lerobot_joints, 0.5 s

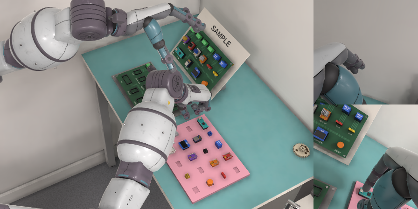R joints 41 26 -27 82 9 -77 50, 807 -316 889, 2 1 -100, 87 -50 1, 8, tips 21 38 153, 24 78 155, 9 55 93. L joints 62 -1 -50 97 15 -70 83, 709 -326 1267, 21 -72 -66, -97 -10 -21, 119, tips 21 14 152, 30 -130 154, 6 -130 154. Torso joints 569. Base. Camera 35 -747 1988, 51 38 -77, 60 -80 0
{"right_j1.pos": 40.8, "right_j2.pos": 26.2, "right_j3.pos": -26.5, "right_j4.pos": 81.7, "right_j5.pos": 8.7, "right_j6.pos": -77.5, "right_j7.pos": 49.9, "right_grip.pos": 7, "right_thumb_x.pos": 21.2, "right_thumb_y.pos": 37.8, "right_thumb_z.pos": 153.2, "right_index_x.pos": 23.6, "right_index_y.pos": 77.6, "right_index_z.pos": 155.0, "right_middle_x.pos": 8.8, "right_middle_y.pos": 54.8, "right_middle_z.pos": 92.6, "left_j1.pos": 61.6, "left_j2.pos": -1.3, "left_j3.pos": -49.6, "left_j4.pos": 97.0, "left_j5.pos": 14.8, "left_j6.pos": -70.1, "left_j7.pos": 82.6, "left_grip.pos": 100, "left_thumb_x.pos": 21.4, "left_thumb_y.pos": 13.5, "left_thumb_z.pos": 151.9, "left_index_x.pos": 29.9, "left_index_y.pos": -129.6, "left_index_z.pos": 153.6, "left_middle_x.pos": 5.8, "left_middle_y.pos": -130.1, "left_middle_z.pos": 154.5, "t1.pos": 568.5, "forward.pos": 0.0, "left.pos": 0.0, "turn_left.pos": 0.0}

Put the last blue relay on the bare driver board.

{"right_j1.pos": 37.6, "right_j2.pos": 33.1, "right_j3.pos": -22.0, "right_j4.pos": 81.3, "right_j5.pos": 13.9, "right_j6.pos": -73.0, "right_j7.pos": 44.6, "right_grip.pos": 7, "right_thumb_x.pos": 21.1, "right_thumb_y.pos": 38.4, "right_thumb_z.pos": 153.2, "right_index_x.pos": 23.5, "right_index_y.pos": 78.0, "right_index_z.pos": 155.0, "right_middle_x.pos": 8.8, "right_middle_y.pos": 54.9, "right_middle_z.pos": 92.2, "left_j1.pos": 61.6, "left_j2.pos": -1.2, "left_j3.pos": -49.6, "left_j4.pos": 97.1, "left_j5.pos": 14.9, "left_j6.pos": -70.1, "left_j7.pos": 82.6, "left_grip.pos": 100, "left_thumb_x.pos": 21.3, "left_thumb_y.pos": 13.5, "left_thumb_z.pos": 151.9, "left_index_x.pos": 30.0, "left_index_y.pos": -129.5, "left_index_z.pos": 153.6, "left_middle_x.pos": 5.8, "left_middle_y.pos": -130.1, "left_middle_z.pos": 154.5, "t1.pos": 568.3, "forward.pos": 0.1, "left.pos": 0.0, "turn_left.pos": 0.0}
